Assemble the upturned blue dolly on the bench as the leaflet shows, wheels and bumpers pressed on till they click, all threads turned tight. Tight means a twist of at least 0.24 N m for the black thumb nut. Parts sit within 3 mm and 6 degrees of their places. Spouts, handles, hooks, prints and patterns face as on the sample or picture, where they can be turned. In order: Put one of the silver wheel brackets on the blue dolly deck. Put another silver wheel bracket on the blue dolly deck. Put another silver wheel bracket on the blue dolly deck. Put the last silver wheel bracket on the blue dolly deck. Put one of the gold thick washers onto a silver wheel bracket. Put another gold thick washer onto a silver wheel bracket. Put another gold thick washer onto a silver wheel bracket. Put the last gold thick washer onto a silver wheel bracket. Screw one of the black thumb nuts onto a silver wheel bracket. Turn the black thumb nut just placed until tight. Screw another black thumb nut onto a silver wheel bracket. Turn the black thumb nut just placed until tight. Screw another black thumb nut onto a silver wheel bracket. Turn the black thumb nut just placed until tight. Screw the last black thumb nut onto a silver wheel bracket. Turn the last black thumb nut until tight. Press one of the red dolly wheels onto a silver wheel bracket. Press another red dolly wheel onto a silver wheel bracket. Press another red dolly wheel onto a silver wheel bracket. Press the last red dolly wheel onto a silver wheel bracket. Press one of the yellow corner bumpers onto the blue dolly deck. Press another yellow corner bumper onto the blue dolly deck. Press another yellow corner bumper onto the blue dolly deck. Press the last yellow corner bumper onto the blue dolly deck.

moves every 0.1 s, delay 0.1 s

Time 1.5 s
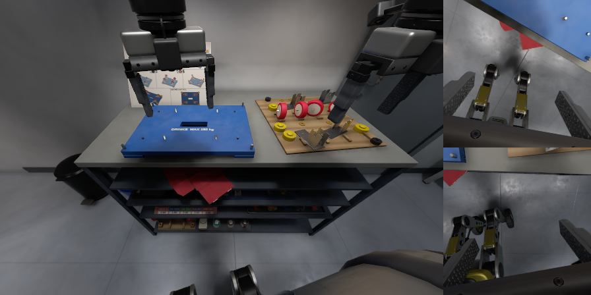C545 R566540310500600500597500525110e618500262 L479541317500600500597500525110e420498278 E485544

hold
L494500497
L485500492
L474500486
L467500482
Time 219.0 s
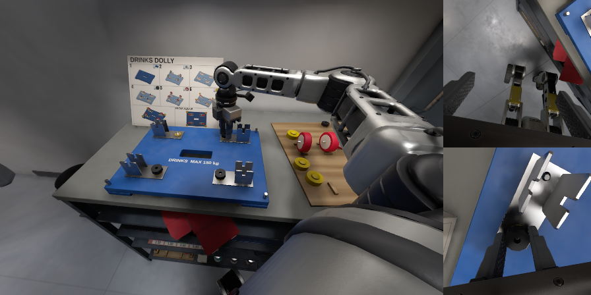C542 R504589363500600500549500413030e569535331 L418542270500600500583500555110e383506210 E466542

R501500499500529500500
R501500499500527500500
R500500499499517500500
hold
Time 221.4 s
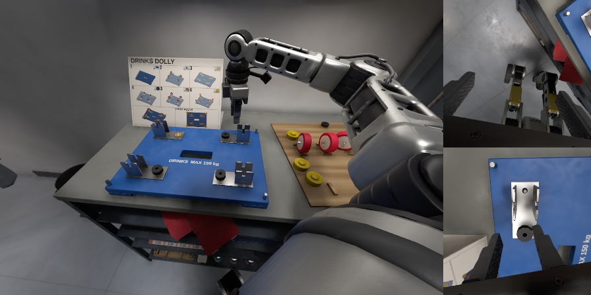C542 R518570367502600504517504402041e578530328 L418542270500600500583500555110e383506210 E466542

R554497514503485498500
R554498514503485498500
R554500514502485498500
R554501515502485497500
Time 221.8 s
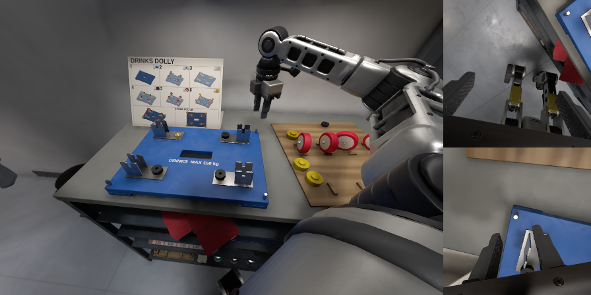C542 R538569372503600508536507407041e588531321 L418542270500600500583500555110e383506210 E466542

R553502515502486497500
R553502514502485497500
R554503514502485497500
R554504514503485497500
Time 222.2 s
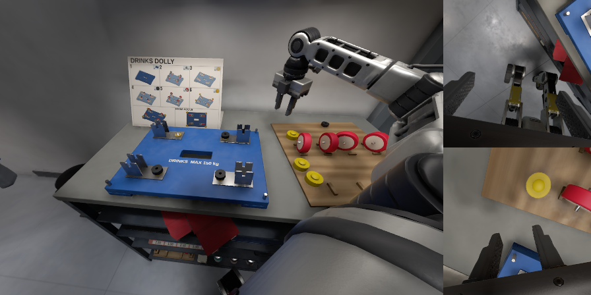C542 R564570379504599513557508418041e599532312 L418542270500600500583500555110e383506210 E466542

R554505514503485496500
R553505514502485496500
R553507514502485496500
R553509514502485496500
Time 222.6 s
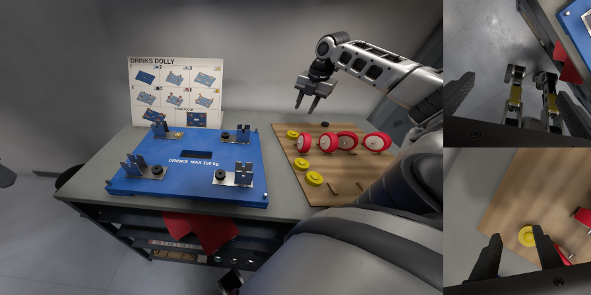C542 R584572384506598516572507431041e602532308 L418542270500600500583500555110e383506210 E466542

R553511514502485496500
R551512514502485496500
R549516513502486495500
R546521512502486495500
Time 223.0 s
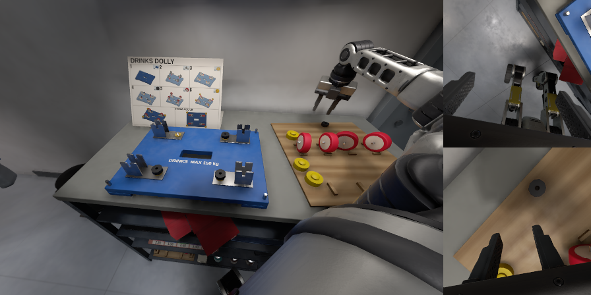C542 R610578390508597521587504450041e603533307 L418542270500600500583500555110e383506210 E466542

R536524510502487496500
R523524507501490497500
R511518504501494498500
R503509502
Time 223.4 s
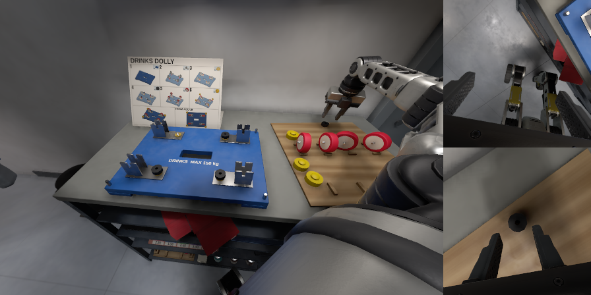C542 R621588393509597524593501464041e601534309 L418542270500600500583500555110e383506209 E466542

hold
R499500500500500499500
hold
R500500500
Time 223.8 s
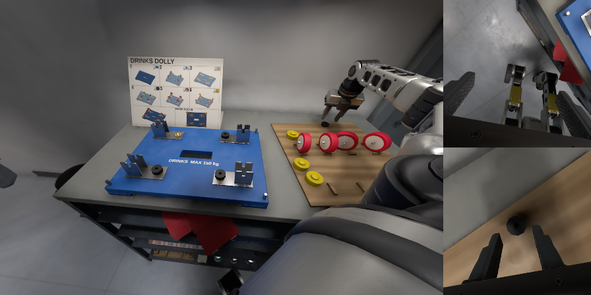C542 R621588393510597524593500464041e601534309 L418542270500600500583500555110e383506210 E466542

R500505501
R500515504
R501522506
R501522506
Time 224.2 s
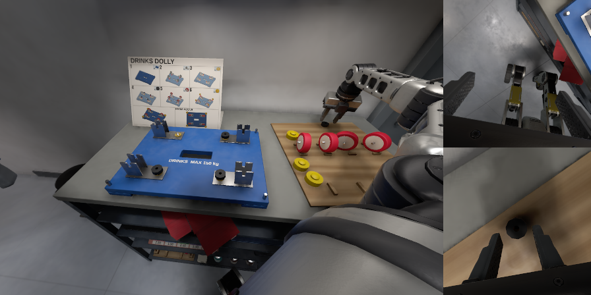C542 R621592394510597524593500464041e601534310 L418542270500600500583500555110e383506210 E466542

R501515504
R500507502
hold
hold
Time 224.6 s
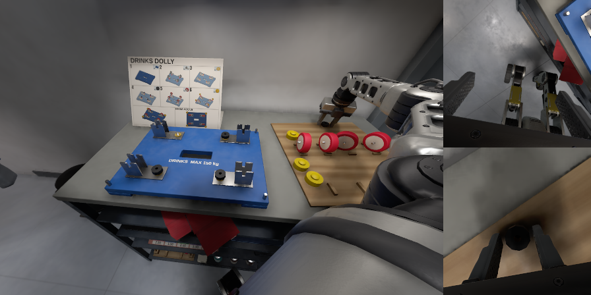C542 R621598395510597524593500464041e598536313 L418542270500600500583500555110e383506210 E466542

R500500500500500500460
R501500500500500500460
R500500500500500500469
hold
hold
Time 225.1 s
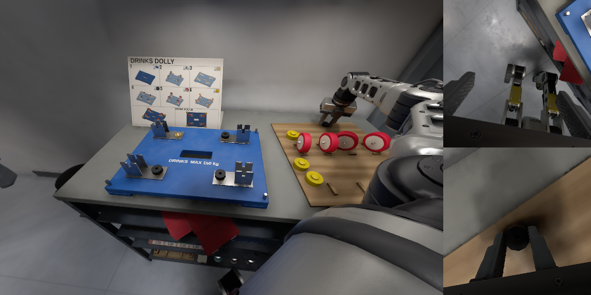C542 R621598395510597524593500464031e598536313 L418542270500600500583500555110e383506210 E466542

hold
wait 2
R498487499500497500500
R493474498499494500500
R478468496497489500500
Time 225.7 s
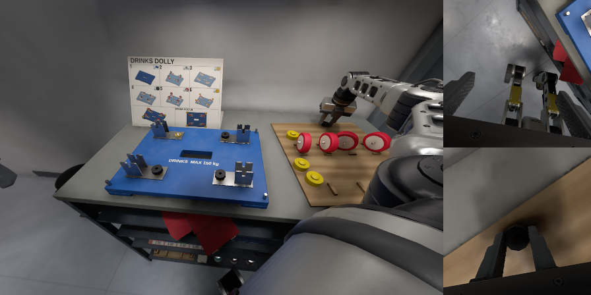C542 R621594395509597524594500467031e599535311 L418542270500600500583500555110e383506209 E466542

R462470494496484499500
R453475492496481499500
R449481491496481499500
R446486491496481500500
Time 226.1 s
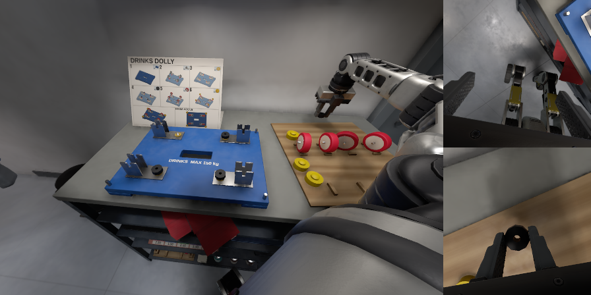C542 R604582392505598521599497490031e601533309 L418542270500600500583500555110e383506210 E466542

R445488491497480500500
R445490490497480500500
R445492490497481500500
R445493491497481501500
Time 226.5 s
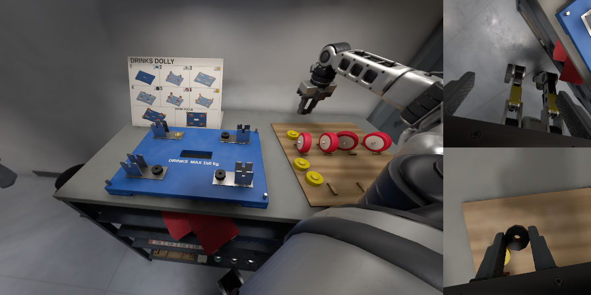C542 R581577389500599517598496519031e600533311 L418542270500600500583500555110e383506210 E466542

R445494491497481501500
R445495491498480501500
R444496490498480501500e485498514 Le500500500
R445497490498481501500e482497515
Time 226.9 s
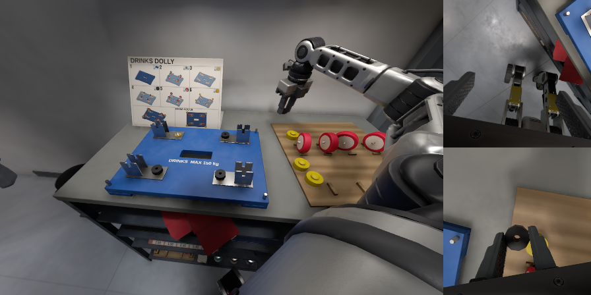C542 R558575385495599513589498546031e594533316 L418542270500600500583500555110e383506210 E466542

R445497491499481501500e480498516
R445498491499481501500
R445498491499481502500
R444499490499480502500
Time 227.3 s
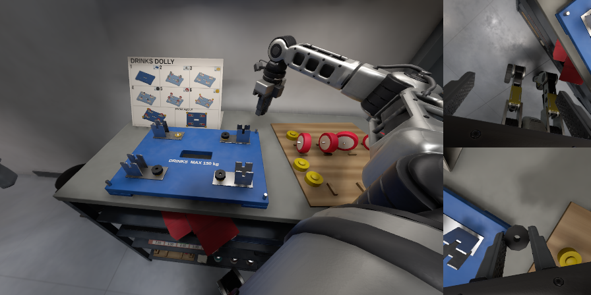C542 R534574381491599509572500569031e585533324 L418542270500600500583500555110e383506210 E466542

R444500490499480502500
R445501490500481502500
R445501491500481503500e469499514
R445501491501481503500
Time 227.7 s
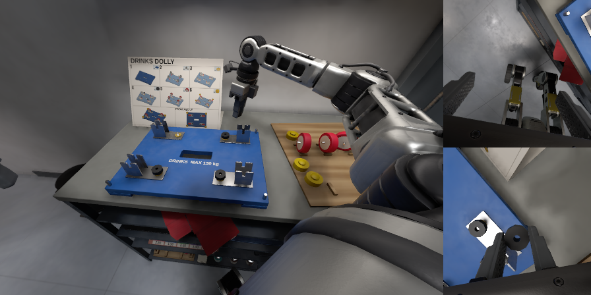C542 R513574377487599505552502585031e575534329 L418542270500600500583500555110e383506210 E466542

R445502491501481503500
R445504490501481503500
R445505491501481503500
R445505491501481503500
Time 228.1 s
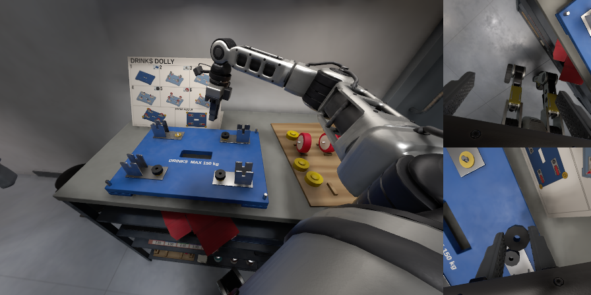C542 R486575373481598501522503597031e554535335 L418542270500600500583500555110e383506210 E466542

R445507491501481504500
R448511491502482504500e460501500
R453515492502483504500
R468516494502487503500
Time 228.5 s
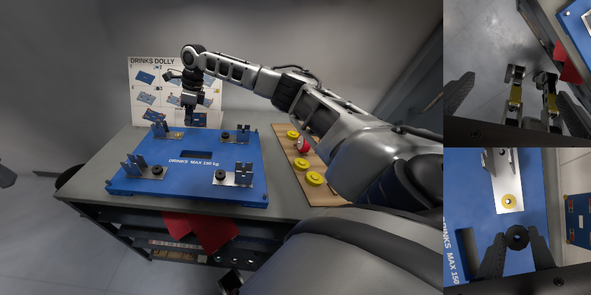C542 R464579369477597497495502600031e537536335 L418542270500600500583500555110e383506210 E466542

R483517497501492502500
R494511499501497501500
R498504500
hold
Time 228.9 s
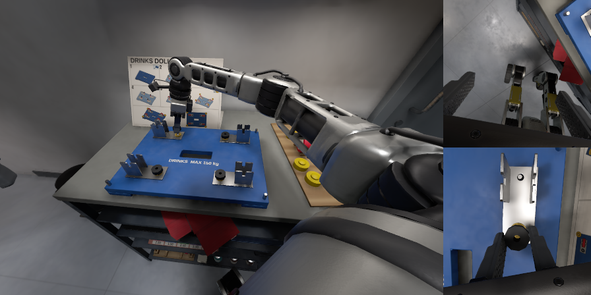C542 R456585368475597496484500599031e533538334 L418542270500600500583500555110e383506209 E466542

hold
R501500500
R501502500
R500503500
